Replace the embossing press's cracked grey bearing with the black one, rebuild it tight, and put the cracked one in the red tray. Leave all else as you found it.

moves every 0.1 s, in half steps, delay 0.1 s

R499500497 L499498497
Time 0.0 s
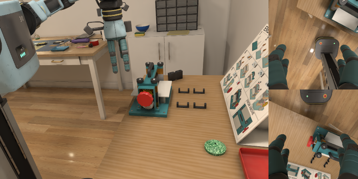C526 R481552411500600500484500599112t519434631i519566631m481566631r481434631e452467347 L469546486500600500516500401111t519566631i519434631m481434631r481566631e408503530

L497500497
L495502496499500502500
L496510492497502501500
L506516489493508496500e499516504
L528518486490516478500e494526506
L557508485489526455500e484530510
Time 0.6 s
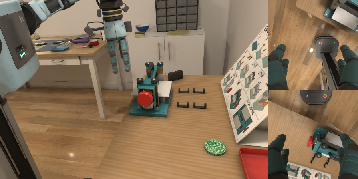C526 R481552411500600500484500599112t519434631i519566631m481566631r481434631e452467347 L470548485501600498513497401111t519566631i519434631m481434631r481566631e408505531

L585492483492536432500e475530513
L604468483499544411500e466530514
L615438482506554395500e460530514
L613404482517562382500e451532516
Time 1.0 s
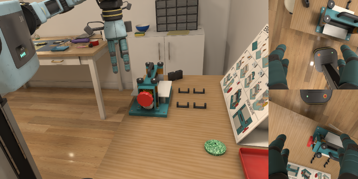C526 R481552411500600500484500599112t519434631i519566631m481566631r481434631e452467347 L484547482534593491492493401111t519566631i519434631m481434631r481566631e404509533

L600368475531570369500e445528514
L572332464550576356500e439526514
L532306447568580347500e429518511
L490300427593584341500e429514511
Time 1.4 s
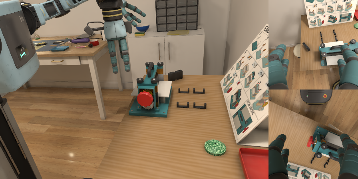C526 R481552411500600500484500599112t519434631i519566631m481566631r481434631e452467347 L501525478582553480461528412111t519566631i519434631m481434631r481566631e395514535

R497498497 L473336420626582343500e449514507
Re500502500 L481406427658570349500e480520502
L497484436680556356500e507526498
L502556442690546359500
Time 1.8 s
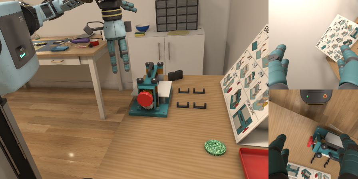C526 R480552411500600500484500599112t519434631i519566631m481566631r481434631e452467346 L500500467590498457489596473111t519566631i519434631m481434631r481566631e390516535

L488604431693550356500
L452606394680568350500
L400574354660594348500e562522488
L360548340639618355500e578498487
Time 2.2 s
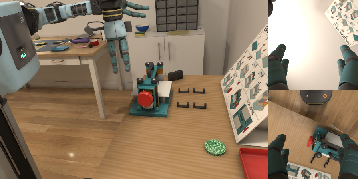C526 R481552411500600500484500599112t519434631i519566631m481566631r481434631e452467346 L496513454566494425566553554111t519566631i519434631m481434631r481566631e396522535

L342548363628628369500e583478483
L350568410623630384500e586464479
L374584466621624396500e583456472
L409590515620614408500e579452471
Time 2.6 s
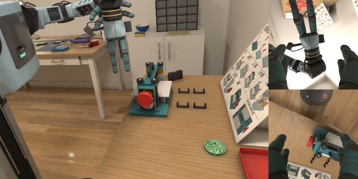C526 R481552411500600500484500599112t519434631i519566631m481566631r481434631e452467347 L472523433511530405593464499111t519566631i519434631m481434631r481566631e408518532

L442580555615604421500e571446468
L472562581611590435500e560442469
L493538594605576448500e552440468
L505516596595564459500e543442470
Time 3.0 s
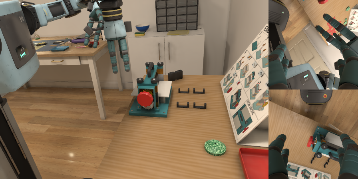C526 R481552411500600500484500599112t519434631i519566631m481566631r481434631e452467347 L462537442490580441552454428111t519566631i519434631m481434631r481566631e417510528

L513498590586550469500
L515486578573538475500
L512480562559528481500
L509480545542520488500
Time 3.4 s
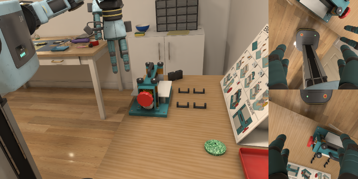C526 R481552411500600500484500599112t519434631i519566631m481566631r481434631e452466347 L464538457496599485522486404111t519566631i519434631m481434631r481566631e422503524

L504484527525512493500
L500490513514506496500
hold
hold
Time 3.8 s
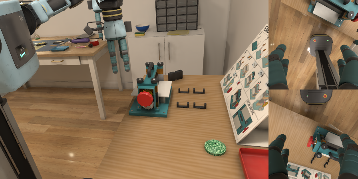C526 R481552411500600500484500599112t519434631i519566631m481566631r481434631e452466347 L465536462500600499515499401111t519566631i519434631m481434631r481566631e423501523

hold
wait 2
L497498497
L496498494
hold
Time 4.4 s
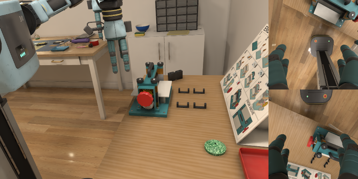C526 R481552411500600500484500599112t519434631i519566631m481566631r481434631e452466347 L465536462500600500515500401111t519566631i519434631m481434631r481566631e423501523

hold
hold
hold
B501502499
B504508493
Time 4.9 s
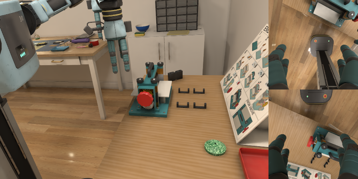C526 R481552411500600500484500599112t519434631i519566631m481566631r481434631e452466347 L465536462500600500515500401111t519566631i519434631m481434631r481566631e423501523

B509518484
B515529474
B520539465
B525546458
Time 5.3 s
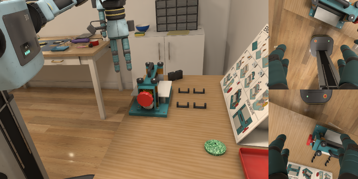C526 R485552415500600500491500600112t519434631i519566631m481566631r481434631e452467354 L473536467500600500508500400111t519566631i519434631m481434631r481566631e435501531

B528552453
B531557449
B532559446
B532559446
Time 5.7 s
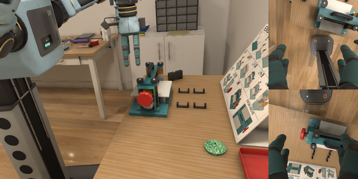C526 R494552425500600500506500600112t519434631i519566631m481566631r481434631e453467368 L490536478500600500493500400111t519566631i519434631m481434631r481566631e463501546

B531556449
B529552453
B525546458
B520539465
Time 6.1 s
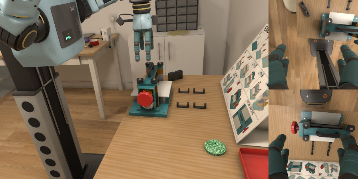C526 R506552432499600500520500598112t519434631i519566631m481566631r481434631e456466381 L509536485500600500480500402111t519566631i519434631m481434631r481566631e491501556

B515529474
B509518484
B504508493
hold
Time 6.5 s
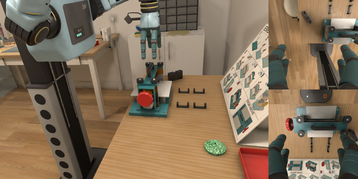C526 R510552434500600500525500597112t519434631i519566631m481566631r481434631e457466386 L516536487500600500474500403111t519566631i519434631m481434631r481566631e502501559

hold
hold
hold
L501500503
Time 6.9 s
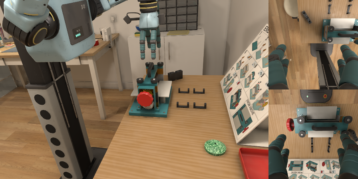C526 R509552434500600500525500597112t519434631i519566631m481566631r481434631e458466386 L516536487500600500474500403111t519566631i519434631m481434631r481566631e501501559

hold
hold
hold
R497500497500486500500t500512500i500488500m500488500r500512500 L496502492t500488500i500512500m500512500r500488500
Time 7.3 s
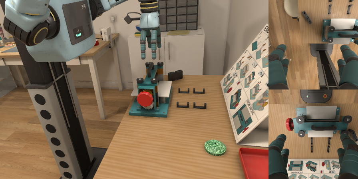C526 R509552434500600500525500597112t519434631i519566631m481566631r481434631e458466386 L516536487500600500474500403111t519566631i519434631m481434631r481566631e501501559

R497500497500468500500 L496504486
R496500494500448500500t500511500i500489500m500489500r500511500 L497508478t500489500i500511500m500511500r500489500
R492500491500434500500t500510499i500490499m500490499r500510499 L496510472t500489499i500510499m500510499r500490499
R493498489500426500500t500511500i500490500m500490500r500510500 L495514465t500489500i500511500m500511500r500489500
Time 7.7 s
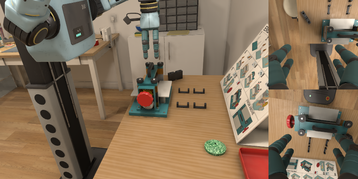C526 R509552434500600500502500600089t519448631i519553632m481553632r481447632e458468384 L516537484500600500474500403089t519552631i519447631m481447631r481553631e503501557

R491500489500420500500t500511500i500489500m500489500r500511500 L494516458t500489500i500511500m500511500r500489500
R492500491500420500500t500512500i500489500m500489500r500511500 L493520456500498500500t500488500i500512500m500512500r500488500
R492500491500420500500t500512500i500489500m500489500r500511500 L494522454t500488500i500511500m500511500r500489500
R493498489500420500500t500511500i500489500m500489500r500511500 L493524456t500488500i500511500m500511500r500489500
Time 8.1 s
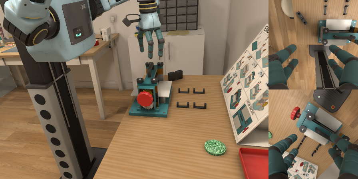C526 R508552432500600500459500591062t519462631i519541631m481541631r481459631e459471379 L515540478500600500475500403061t519537631i519460631m481460631r481540631e506501552

R493498489500418500500t500512500i500489500m500489500r500511500 L495528456t500488500i500512500m500512500r500488500
R493500489500418500500t500505500i500488500m500488500r500512500 L494530458t500495500i500512500m500512500r500488500
R492500491500418500500t500505500i500495500m500495500r500505500 L494534460t500495500i500505500m500505500r500495500
R492500491500420500500t500503500i500494500m500494500r500506500 L495536465t500497500i500506500m500506500r500495500
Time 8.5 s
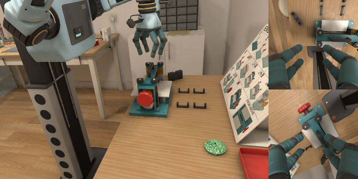C526 R508552430500600500423500564041t519472631i519529632m481529632r481471632e459475375 L515545471500600500475500403040t519528631i519472631m481472631r481528631e509502546

R492500491500420500500t500505499i500494499m500494499r500506499 L495540469t500492499i500510498m500510498r500491498
R492500491500420500500t500511497i500483495m500483495r500517495e500516481 L495540475t500499499i500502499m500502499r500498499
R492500491500420500500t500501500i500498500m500498500r500502500e499516483 L496540480t500501500i500501500m500501500r500499500
R492500491500418500500t500498501e499516483 L496538486
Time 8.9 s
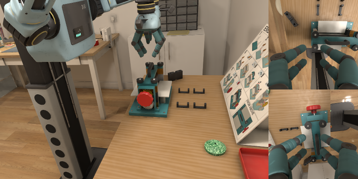C526 R507552429500600500403500525022t519480630i519519629m481519629r481481629e459478372 L514551466500600500475500403031t519524631i519476631m481476631r481524631e510504542

R492500491500418500500e500518481 L496534492t500501501
R492498491500418500500 L497526495
R492498491500420500500t500499500i500502500m500502500r500498500 L498520499
R492500491500420500500
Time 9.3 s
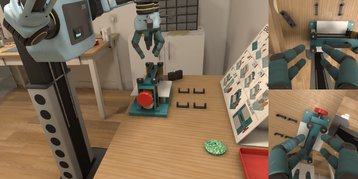C526 R506552427500600500402500480033t519475631i519524631m481524631r481476631e459481369 L514556465500600500475500403033t519525631i519475631m481475631r481525631e511506541

R492500491500420500500
R492500491500420500500
R492500491500420500500
R492500491500418500500e498514487
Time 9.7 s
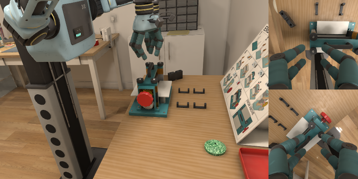C526 R505552426500600500420500439034t519475631i519525631m481525631r481475631e459484366 L514557465500600500475500403033t519525632i519475631m481475631r481525631e511507541

R492502491501418498500
R492506491500420500500
R492512491500422500500
R494522492500436500500
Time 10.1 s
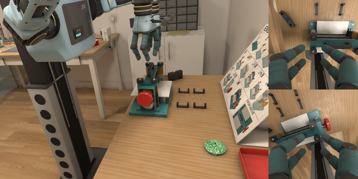C526 R504553424500600500455500411034t519475631i519525631m481525631r481475631e459486364 L514557465500600500475500403033t519525632i519475631m481475631r481525631e511507541

R496530494500452500500 L498500499
R497526497500470500500
hold
hold
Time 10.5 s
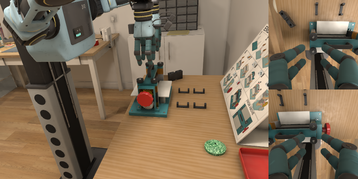C526 R504557424500600500475500403034t519475631i519525631m481525631r481475631e459489363 L514557465500600500475500403033t519525632i519475631m481475631r481525631e511507541

R497500501
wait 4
R496498501 L499500502
hold
hold
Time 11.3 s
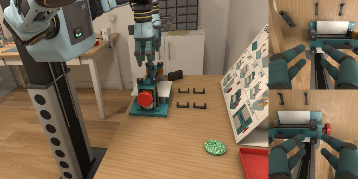C526 R503557424500600500476500403034t519475631i519525631m481525631r481475631e459489363 L514557465500600500475500403033t519525632i519475631m481475631r481525631e511507541

R497498501 L497498501
L497498501
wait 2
R496502501500508500500 L497502503500516500500
R492504504500516500500 L494504504500536500500
R490508505500526500500 L494510506500564500500
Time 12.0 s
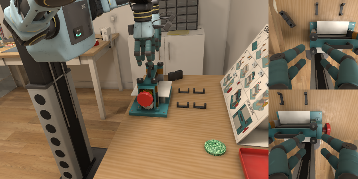C526 R503557424500600500474500403034t519475631i519525631m481525631r481475631e459489363 L514557465500600500471500404033t519525632i519475631m481475631r481525631e511507542

R487510508500534500500 L491512508501586498500e499504504
R484512512500544500500e500490506 L491516510500602500500
R481516513500550500500 L488516511500610500500
R479518512500558500500 L488516513500614500500
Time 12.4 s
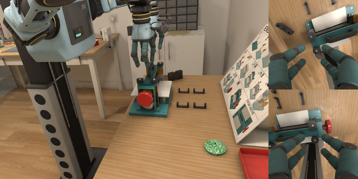C526 R502559425500600500456500410034t519475631i519525631m481525631r481475631e459488364 L513559466500600500431500427033t519525632i519475631m481475631r481525631e510508543

R479518514500560500500 L489516513500616500500
R477520514500562500500 L490516512500616500500
R477522514500562500500 L490516512500616500500
R477526514500562500500 L488518511500616500500
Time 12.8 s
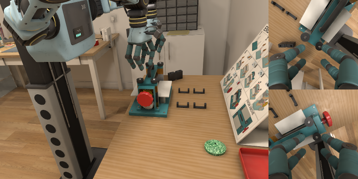C526 R498562427500600500429500430034t519475631i519525631m481525631r481475631e460487365 L512562468500600500402500482033t519525632i519475631m481475631r481525631e510511545

R479528512500560500500 L488522511500616500500
R481532513500552500500e510496514 L491532510500608500500
R484536510500542500500e511498512 L491542510500594500500
R490542505500528500500 L494546506500564500500
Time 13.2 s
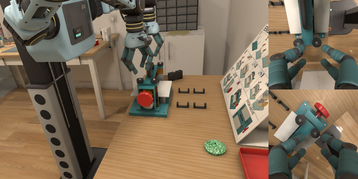C526 R495567429500600500410500456034t519475631i519525631m481525631r481475631e461486366 L510566470500600500410500543033t519525632i519475631m481475631r481525631e510514546

R492544504 L495546503
R496538501 L497540501
R496530499 L497532501
R498518499
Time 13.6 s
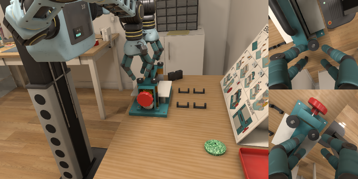C526 R495574430500600500407500464034t519475631i519525631m481525631r481475631e463488367 L510574471500600500421500561033t519525632i519475631m481475631r481525631e510517547

hold
hold
hold
L498500499
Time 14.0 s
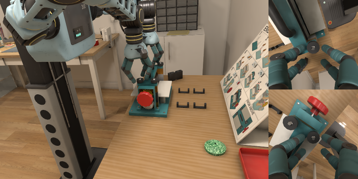C526 R495575430500600500407500464034t519475631i519525631m481525631r481475631e463489368 L510575471500600500421500561033t519525632i519475631m481475631r481525631e510517547

hold
Rt500505500i500495500m500495500r500505500 Lt500494500i500505500m500505500r500495500
hold
Rt500505500i500495500m500495500r500505500 Lt500494500i500505500m500505500r500495500
Rt500505500i500495500m500495500r500505500 Lt500494500i500505500m500505500r500495500
Rt500505500i500499500m500495500r500505500 Lt500499500i500505500m500505500r500495500
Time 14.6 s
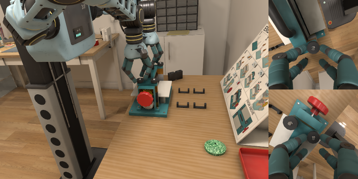C526 R495575430500600500407500464025t519480631i519521631m481520631r481480631e463489368 L510575471500600500421500561023t519519632i519480631m481481631r481520631e510517547

Rt500507498i500490497m500491497r500509497 Lt500492497i500511497m500510497r500490497
R496500499500490500500t500519491i500470485m500473486r500527486 L496500501500490500500t500481491i500528486m500526487r500474487
R492500498500472500500t500528484i500457472m500462474r500538474 L494502500500474500500t500473486i500538477m500534479r500466479e501496498
R489500494500442500500t500525486i500461476m500471481r500528481 L489500503500442500500t500477489i500533482m500523486r500477486
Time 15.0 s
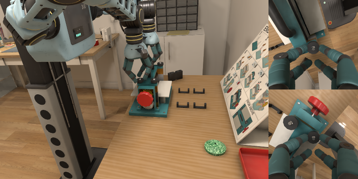C526 R494576430500600500408500460021t519483630i519519631m481505626r481495626e463489367 L510576471500600500418500557019t518517631i519482631m481495626r481506626e510517547

R484498491500406500500t500523489i500464480m500480488r500520488 L484500503500408500500t500480491i500529485m500514492r500486492
R483498486500378500500t499522489m500481488r500519488 L478500503500378500500t501482492i500527486m500512493r500488493
R481498486502362501500e485516476 L477500501500362500500i500526487m500511494r500489494
R482498484502354501500e483516476 L475500498500354500500t502483493i500525488r500490495e502500494
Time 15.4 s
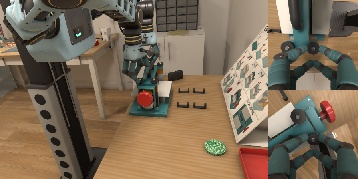C526 R493576428500600500444500417019t520483630i519518630m481505626r481495626e462491364 L507576471500600500400500504019t518518631i519482631m481495626r481506626e509517548

R485498481500352500500e483516476 L475498492500352500500t501482493r500489494
R490498480501350498500i501467481m500481488r500519488e485518476 L476498488500352500500t500481492i500526487m500512493r500488493
R492498479500352500500e488520479 L480500483500352500500
R497498478500352500500i501468482e487516481 L483500480500352500500
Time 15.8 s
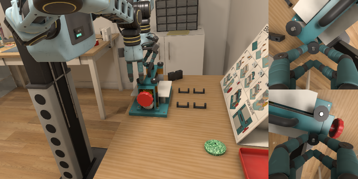C526 R493576425500600500522500403018t519483630i519517630m481505626r481495626e460494361 L504576470500600500428500431019t518518631i519482631m481495626r481506626e510517546

R501500477500352500500i501468482e490516484 L488500479500352500500
R507500479500352500500i501468482e492514487 L491500476500352500500
R511498480500352500500e497518491 L495500475500352500500
R514498483500358500500e500516494 L501500477502356501500
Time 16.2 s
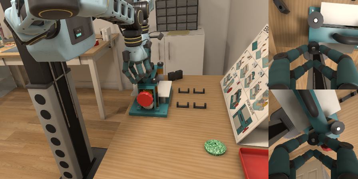C526 R494576423500600500586500449018t519483630i519517630m481505626r481495626e459496359 L503576467500600500501500400019t518518631i519482631m481495626r481506626e511518542

R514498488500366500500e503516497 L505500478502366501500
R512500489500394500500t499511496i501482493m500490495r500510495e503510499 L505500483500394500500t500490497i500514495m500507497r500493497
R507500490500432500500t500501500i500501500m500499500r500499500 L503500490500432500500t500499500i500499500m500499500r500501500
Rt500498500i500502500m500502500r500498500 Lt500502500i500498500m500498500r500502500
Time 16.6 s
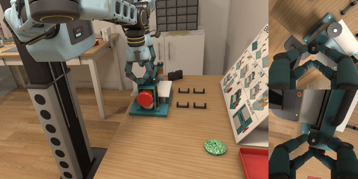C526 R496576422500600501600500509020t519482630i519518631m481506626r481494626e459498359 L503575464500600500559500419021t518519631i519482631m481494627r481506627e512518540

Rt500496500i500504500m500504500r500496500 L499500497t500504500i500496500m500496500r500504500
Rt499494500i500505500m500510502r500491502 Lt500506500i500494500m500489502r500510502
Rt499493500i500505500m500513503r500487503 Lt501507500i500493500m500486503r500513503
R495498503500522500500t499496501m500513504r500487504 L495498503500520500500t501503500i500496500m500487503r500513503
